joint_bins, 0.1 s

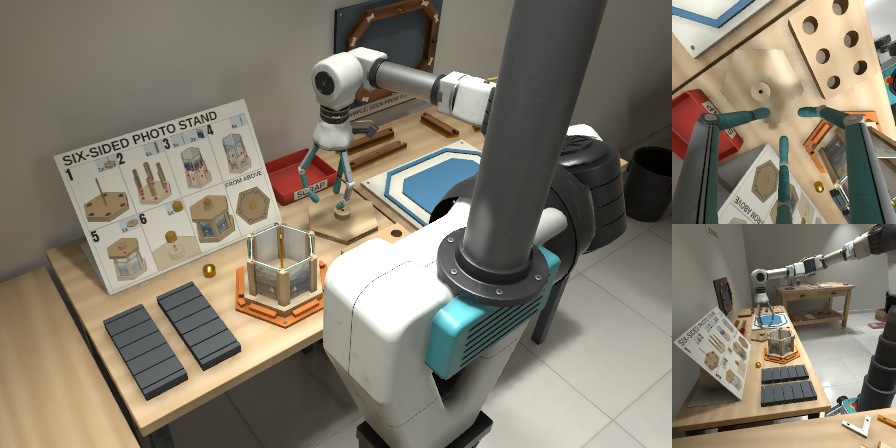R joints 64 48 -66 64 -106 85 75, 617 -358 107, 0 2 -100, -46 89 2, 49, tips 0 -31 199, 27 16 200, -27 15 199. Torso joints 457. Camera -220 324 937, 59 -49 -64, -62 -78 3

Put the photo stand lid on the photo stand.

127 126 128 119 128 125 121 72 128 128 128 128 128 128 128 128 128 128
